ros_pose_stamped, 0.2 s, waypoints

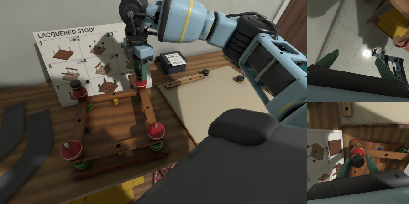R 562 -286 156, 0 0 -100, -100 8 0, 44. L 303 547 156, 0 0 -100, 0 -100 0, 110. Base. Head -39 47. Camera 190 -50 468, 53 -43 -73, -63 -78 0
right_pose: {position: {x: 0.5619, y: -0.2864, z: 0.1561}, orientation: {x: 0.680, y: -0.734, z: 0.001, w: 0.000}}
right_gripper: {position: 0.0444}
left_pose: {position: {x: 0.3032, y: 0.5475, z: 0.1561}, orientation: {x: -1.000, y: -0.001, z: 0.000, w: 0.000}}
left_gripper: {position: 0.1100}
base: {forward: 0.0000, left: 0.0000, turn_left: 0.000}
head: {pan: -0.679, tilt: 0.819}

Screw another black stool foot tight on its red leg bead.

right_pose: {position: {x: 0.5620, y: -0.2868, z: 0.1561}, orientation: {x: 0.781, y: -0.625, z: 0.001, w: 0.000}}
left_pose: {position: {x: 0.3039, y: 0.5475, z: 0.1569}, orientation: {x: -1.000, y: -0.001, z: 0.000, w: 0.000}}
base: {forward: 0.0002, left: 0.0003, turn_left: 0.001}
head: {pan: -0.678, tilt: 0.819}
